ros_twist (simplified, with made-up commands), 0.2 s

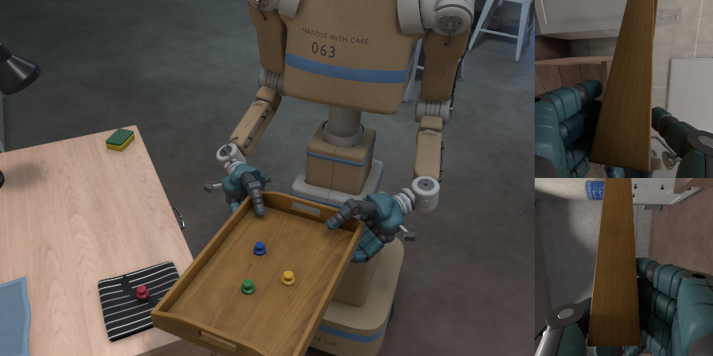R 395 -120 122, 75 66 1, 2 -1 -100, 7, tips 0 -11 179, 43 21 184, 14 21 184, -14 21 184, -43 21 184. L 410 99 126, 71 -68 -17, 10 -14 98, 60, tips 0 46 180, 43 -39 184, 14 -39 184, -14 -39 184, -43 -39 184. Camera 1359 293 1035, -74 -30 -61, -37 93 0

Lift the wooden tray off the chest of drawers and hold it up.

right_twist: {linear: {x: 0.000, y: 0.000, z: 0.000}, angular: {x: 0.00, y: 0.00, z: 0.00}}
right_gripper: {position: 0.000}
right_thumb: {thumb_x: 0.000, thumb_y: 0.000, thumb_z: 0.000}
right_index: {index_x: 0.000, index_y: 0.000, index_z: 0.000}
right_middle: {middle_x: 0.000, middle_y: 0.000, middle_z: 0.000}
right_ring: {ring_x: 0.000, ring_y: 0.000, ring_z: 0.000}
right_little: {little_x: 0.000, little_y: 0.000, little_z: 0.000}
left_twist: {linear: {x: 0.002, y: 0.000, z: -0.002}, angular: {x: 0.00, y: 0.00, z: 0.00}}
left_gripper: {position: 0.049}
left_thumb: {thumb_x: 0.000, thumb_y: -0.012, thumb_z: 0.000}
left_index: {index_x: 0.000, index_y: 0.018, index_z: 0.000}
left_middle: {middle_x: 0.000, middle_y: 0.018, middle_z: 0.000}
left_ring: {ring_x: 0.000, ring_y: 0.018, ring_z: 0.000}
left_little: {little_x: 0.000, little_y: 0.018, little_z: 0.000}
